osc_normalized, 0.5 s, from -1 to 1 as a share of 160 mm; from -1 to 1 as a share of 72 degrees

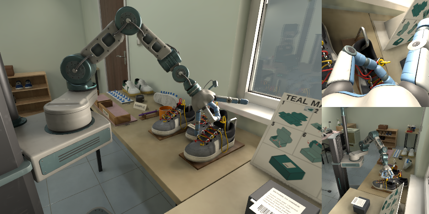R 485 -389 130, 16 -69 -71, -97 -22 0, 0, tips 0 -8 127, 124 0 138, 0 10 127, -124 0 138. Base. Camera -229 -583 456, 77 54 -35, 58 -82 0

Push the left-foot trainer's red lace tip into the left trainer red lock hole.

[0.002, -0.001, 0.034, 0.001, 0.004, 0.003, 1.00, 0.000, 0.010, -0.022, -0.072, 0.000, 0.061, 0.000, -0.030, -0.023, 0.074, 0.000, 0.056, 0.000, 0.000, 0.000]
